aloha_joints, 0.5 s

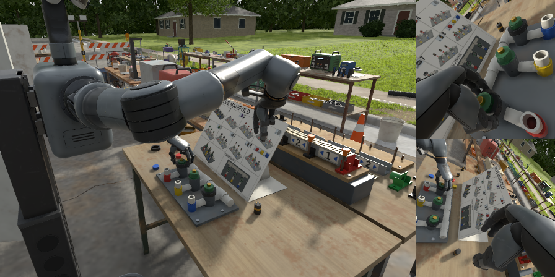R joints 26 97 -16 106 123 -67 -39, 520 -361 369, 0 0 -100, 54 84 0, 46, tips 17 16 124, 26 78 125, 6 78 125, -13 40 67. L joints 12 47 -50 123 25 -56 22, 451 78 86, 0 1 -100, -73 68 0, 51, tips 17 -15 124, 27 -82 125, 6 -83 125, -13 -40 61. Torso joints 768. Base. Camera -14 -903 665, 49 78 -39, 85 -53 0
[0.215, 0.828, -0.876, 2.150, 0.438, -0.970, 0.375, 0.53, 0.017, -0.015, 0.124, 0.027, -0.082, 0.125, 0.006, -0.083, 0.125, -0.013, -0.040, 0.061, 0.460, 1.697, -0.273, 1.850, 2.150, -1.175, -0.678, 0.47, 0.017, 0.016, 0.124, 0.026, 0.078, 0.125, 0.006, 0.078, 0.125, -0.013, 0.040, 0.067, 0.768, 0.000, 0.000, 0.000]

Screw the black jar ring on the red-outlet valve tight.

[0.628, 0.943, -0.990, 1.932, 1.521, -1.006, -0.890, 0.38, 0.019, -0.041, 0.118, 0.026, -0.067, 0.123, 0.006, -0.069, 0.122, -0.013, -0.041, 0.058, 0.458, 1.699, -0.273, 1.854, 2.150, -1.172, -0.676, 0.47, 0.017, 0.016, 0.124, 0.027, 0.078, 0.125, 0.006, 0.078, 0.125, -0.013, 0.040, 0.066, 0.769, 0.000, 0.000, 0.000]
